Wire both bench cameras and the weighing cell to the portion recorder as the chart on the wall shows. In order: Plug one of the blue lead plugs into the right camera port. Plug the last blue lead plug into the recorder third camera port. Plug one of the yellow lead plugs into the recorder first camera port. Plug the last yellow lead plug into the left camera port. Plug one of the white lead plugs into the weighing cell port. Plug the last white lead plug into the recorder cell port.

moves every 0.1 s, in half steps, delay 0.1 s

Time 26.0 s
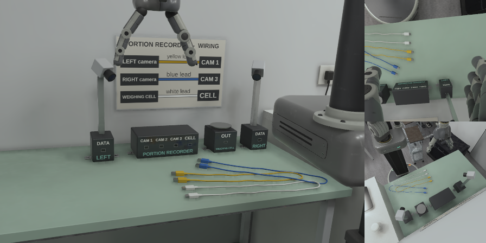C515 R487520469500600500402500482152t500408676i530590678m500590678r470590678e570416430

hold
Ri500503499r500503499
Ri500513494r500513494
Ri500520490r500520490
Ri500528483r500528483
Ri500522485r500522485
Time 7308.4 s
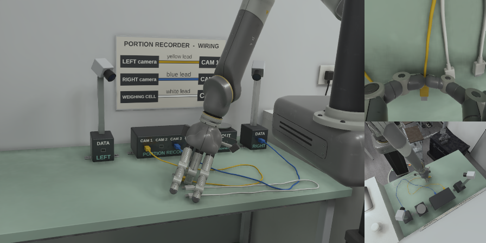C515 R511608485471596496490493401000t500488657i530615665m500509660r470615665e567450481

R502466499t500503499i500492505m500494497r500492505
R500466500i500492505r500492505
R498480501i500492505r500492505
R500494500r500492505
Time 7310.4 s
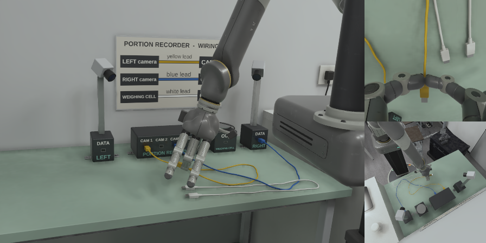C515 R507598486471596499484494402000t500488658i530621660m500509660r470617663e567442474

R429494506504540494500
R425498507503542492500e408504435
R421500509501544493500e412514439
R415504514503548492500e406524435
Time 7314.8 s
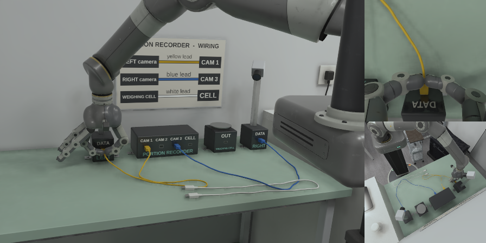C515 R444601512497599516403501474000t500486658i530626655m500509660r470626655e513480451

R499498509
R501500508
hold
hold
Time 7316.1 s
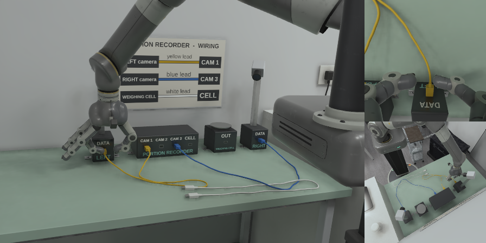C515 R451596505495599516405501468025t500474657i530625657m500523660r470625657e517467448

R579482456501446502500
R582486457501444502500
R583490459501446502500t500501500
R584492458499446503500
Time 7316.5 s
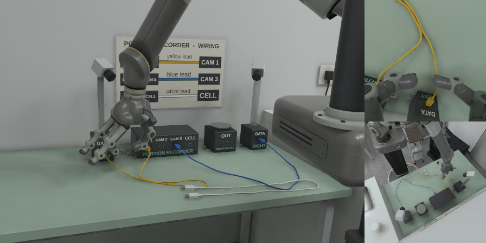C515 R468592495487598514426500433023t500475658i530625657m500522660r470625657e530449450

R585494460499444503500
R586498462499444503500
R584502463497446503500
R585504465496446502500
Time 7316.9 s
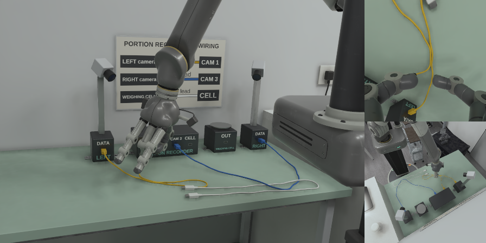C515 R487591486479598508462499408023t500476658i530625657m500522660r470625657e547439458

R586508466496444502500
R579514467495448504500
R573518472495456504500
R556524479496474502500
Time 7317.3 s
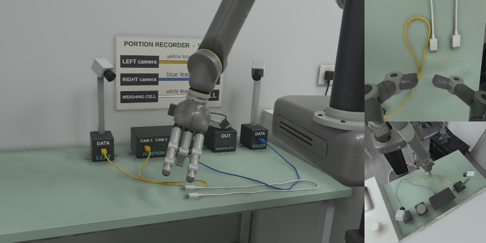C515 R505592478476597497503498400023t500476658i530625657m500522660r470625657e566437469

R539526484
R520518490499500498500
R507506497
hold
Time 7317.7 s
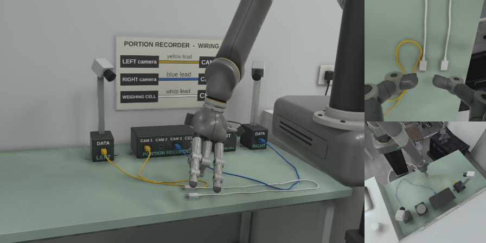C515 R515597474476597493515497401023t500476658i530625657m500522660r470625657e570439473

hold
R511504506496500500500
R522510512493500499500e534516529
R531514517491500499500e540522533
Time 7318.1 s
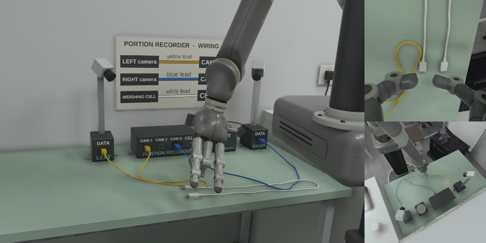C515 R516597474477597492515495401023t500476658i530625657m500522660r470625657e572440474

R531518517488500498500
R528524514490500498500
R522528512493500499500
R516528506496500500500
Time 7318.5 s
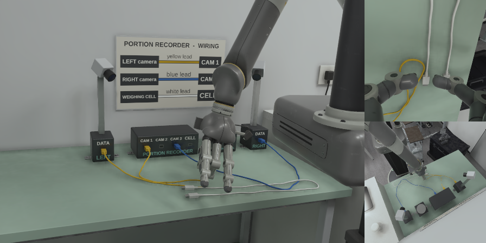C515 R522601478478596485515488402023t500476658i530625657m500522660r470625657e581446482

R508526503
R503522501
R498516501
R497508508
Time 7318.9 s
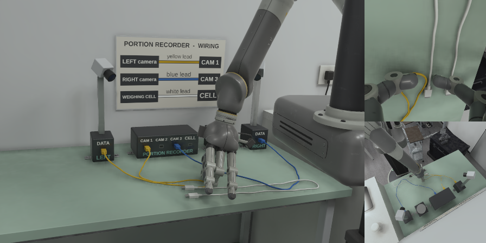C515 R525607479478596483515486402023t500476658i530625657m500522660r470625657e582452487

R494502518
R489502526t500499501
R485502532
R483500537t500498502
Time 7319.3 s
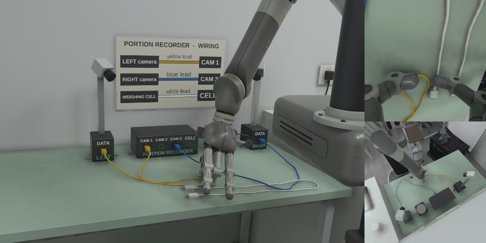C515 R523608482478596483515486402021t500478657i530625657m500522660r470625657e582453488

R483500542t500497502
R485502541t500497502
R485502537t500497502
R486502530
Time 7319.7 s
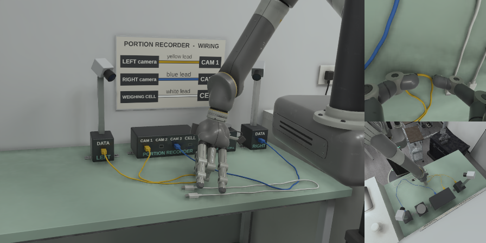C515 R520608491478596483515486402021t500478657i530625657m500522660r470625657e583457490

R490498522t500496503
R496482510
R498468494t500496502
R497462467504502500500t500499500
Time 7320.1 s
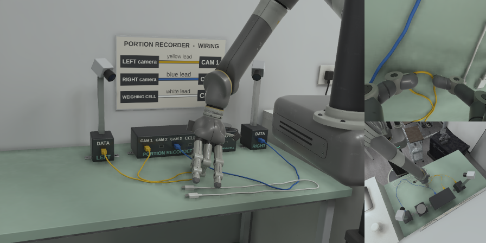C515 R517606496478596483515486402023t500475659i530625657m500522660r470625657e584458491

R493466442509502501500t500501499
R491482428510502502500t500502499
R491496428510502502500t500502499
R494500440509502501500
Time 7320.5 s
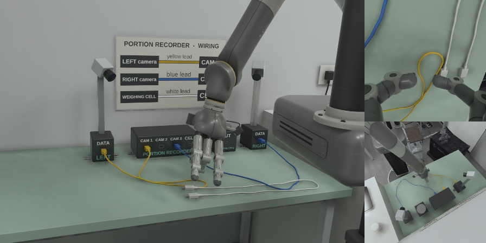C515 R516600485477597488514491401024t500475659i530625657m500522660r470625657e579447482

R495500457506502500500
R497502477
hold
R502500499
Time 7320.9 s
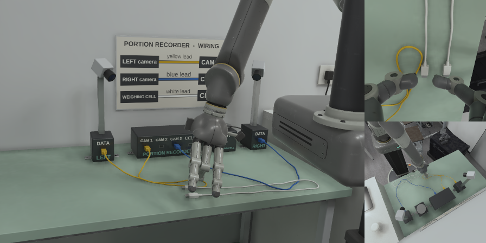C515 R515600475477597494512496401023t500476658i530625657m500522660r470625657e568442474

hold
hold
hold
R512502502t500500499m500499499
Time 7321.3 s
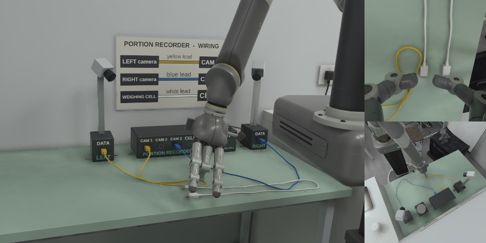C515 R515600475477597493512496401023t500476658i530625657m500522660r470625657e568442474

R526504500t500503498i500498502m500495498r500498502
R535506501t500503500i500499500m500497500r500499500
R538508502t500502499i500499501m500498499r500499501
R538514502t500504498i500495504m500494497r500497503
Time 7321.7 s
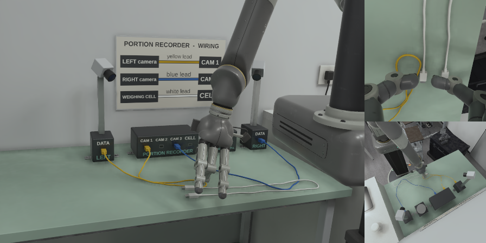C515 R520601475477597493513496401018t500477657i530624658m500519659r470624658e571441475

R536518502t500499500i500501499m500499500r500503497
R526524500t500502499i500498502m500496499r500501499
R513526501t500501502i500504497m500502503r500503497
R504522500502500499500t500502500i500501500m500498500r500500499
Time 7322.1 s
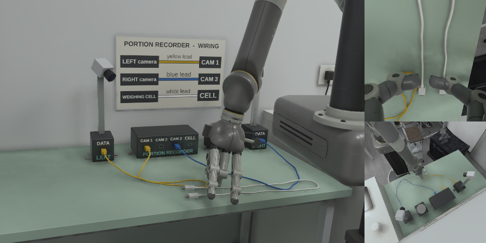C515 R528606475476597493513496401013t500479657i530623659m500516658r470623658e572445479

R502516499t500501501i500502498m500502502r500502498
R495510498
R487504499500500500500i500502498
R480500500
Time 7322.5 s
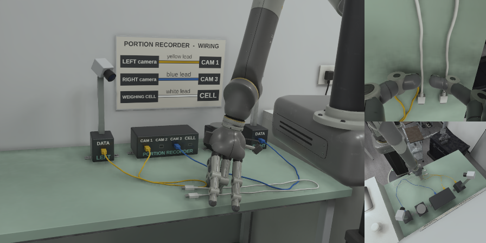C515 R527609475477597494513497401013t500481657i530622659m500517660r470625657e569446479

R477500497
R477500497t500499501
R477500497
R477500497i500503497
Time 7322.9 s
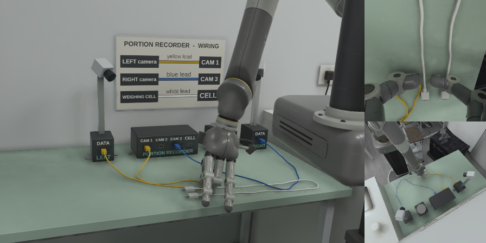C515 R523609475477597494513497401013t500481657i530623659m500517660r470625656e565447478

R478500498
R482502499
R487502499
R493502499
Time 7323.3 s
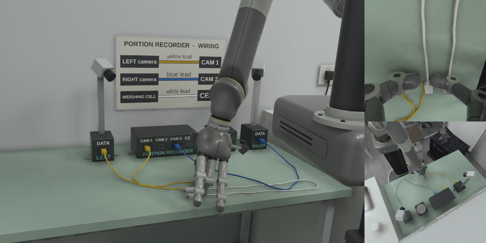C515 R518609474477597494513497401013t500481657i530622659m500517660r470625656e562447477

R497504499
hold
R500504500
Rt500498502
hold
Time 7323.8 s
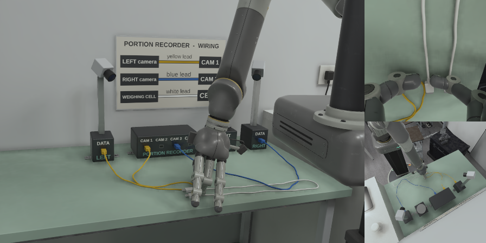C515 R517609474477597494513497401013t500481657i530622659m500517660r470625656e561447477

R499504498500498500500
R500504494500484500500
R498504490500472500500
R499504492498480501500
hold
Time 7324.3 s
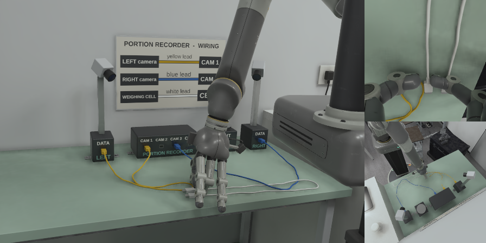C515 R517609473477597492524497403014t500480657i530622659m500517660r470625656e563448478

Rt500498503
hold
Rt500503502i500502498m500496500
Rt500504501m500495500
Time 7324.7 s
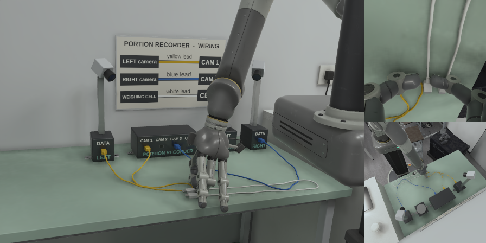C515 R517609473477597491526497404014t500480658i530622659m500517660r470625656e564448479

Rt500504500m500495500
Rt500504500i500503497m500495500
Rm500495500
Rt500503500m500495500
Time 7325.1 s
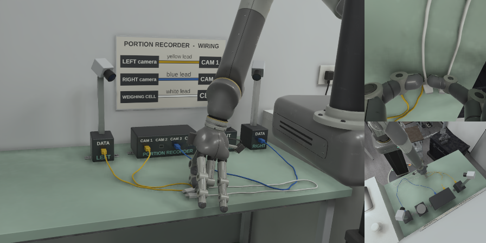C515 R517609473477597491526497404005t500484657i530621660m500513660r470625656e564449479

Rt500503501m500495500
Rt500503501m500501500
Rt500499500m500498499r500499501
Rt500502499i500502498m500494497r500496504
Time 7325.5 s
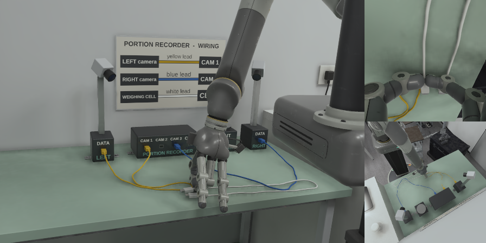C515 R517609473477597490527497404000t500487658i530621661m500509660r470625656e564449479

Rt500504497i500498502m500490495r500493506
Ri500494505m500489495r500493506
Ri500492506r500492506
R502496499i500492506r500492506
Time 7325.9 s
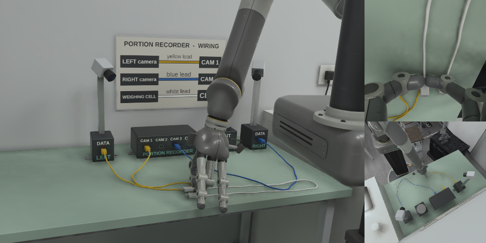C515 R517609473477597490527497404000t500487657i530618663m500508660r470619662e564449479

R502488499i500494504r500492506
R500478500t500505498i500495503m500491495r500492505
R500470500t500503499i500496503m500494497r500492505
R500466500i500496502m500495497r500493504
